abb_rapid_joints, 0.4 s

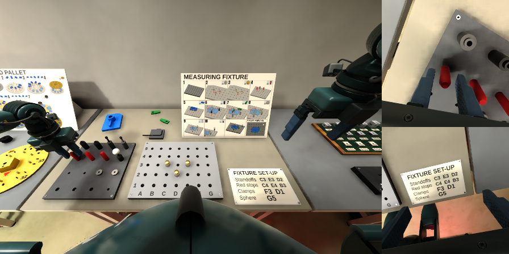R joints 112 75 -88 125 -72 105 -127, 332 -306 242, 0 0 -100, 0 -100 0, 110. L joints 91 81 -103 97 -91 78 -149, 403 471 52, 0 -1 -100, 26 -97 0, 32. Torso joints 401. Base. Head 0 44. Camera 112 0 483, 72 0 -69, 0 -100 0
T_ROB_R: MoveAbsJ [112.0,74.9,-87.9,125.1,-71.8,105.5,-127.3], vmax, fine, tool0;
T_ROB_R: g_MoveTo 110.0;
T_ROB_L: MoveAbsJ [91.4,81.5,-103.5,97.1,-91.0,78.0,-149.4], vmax, fine, tool0;
T_ROB_L: g_MoveTo 32.3;
Set_torso [401.0];
Set_base [0.0,0.0,0.0];
Set_head [0.0,43.9];

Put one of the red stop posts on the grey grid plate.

T_ROB_R: MoveAbsJ [112.0,74.9,-87.9,125.0,-71.8,105.5,-127.3], vmax, fine, tool0;
T_ROB_L: g_MoveTo 0.3;
